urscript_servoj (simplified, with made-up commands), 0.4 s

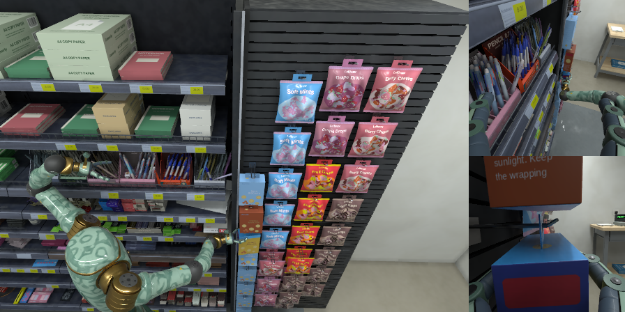R joints 63 12 -93 46 -34 -82 -152, 591 -178 992, 79 -58 21, -60 -80 3, 43, tips 0 -30 96, 0 24 97. L joints 49 109 33 128 -50 72 -60, 194 186 1409, 82 -42 -39, -47 -88 -3, 83, tips 0 50 96, 0 -49 97. Torso joints 448. Camera -9 -704 2102, 55 56 -62, 72 -69 1
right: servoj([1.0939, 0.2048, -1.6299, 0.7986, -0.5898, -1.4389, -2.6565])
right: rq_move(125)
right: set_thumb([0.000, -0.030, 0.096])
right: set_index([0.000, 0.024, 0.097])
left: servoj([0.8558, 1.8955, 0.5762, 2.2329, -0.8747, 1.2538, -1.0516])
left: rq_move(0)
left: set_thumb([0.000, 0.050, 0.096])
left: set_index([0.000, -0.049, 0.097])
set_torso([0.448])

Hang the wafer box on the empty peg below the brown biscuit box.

right: servoj([1.0935, 0.2084, -1.6308, 0.8037, -0.5919, -1.4409, -2.6555])
right: rq_move(118)
right: set_thumb([0.000, -0.032, 0.096])
right: set_index([0.000, 0.026, 0.097])
